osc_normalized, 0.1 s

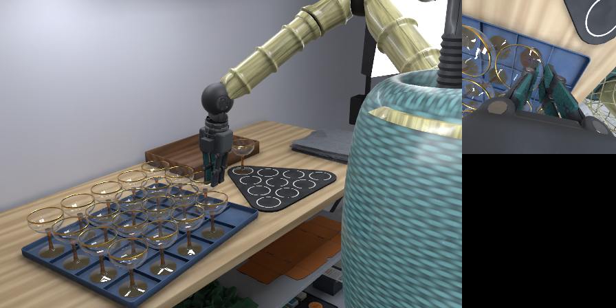R 691 -81 117, 10 2 -99, -98 -15 -10, 11. Camera -215 770 631, 66 -67 -34, -72 -69 -3

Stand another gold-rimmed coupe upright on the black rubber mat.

[0.007, -0.006, 0.120, 0.000, 0.000, 0.000, 1.00]
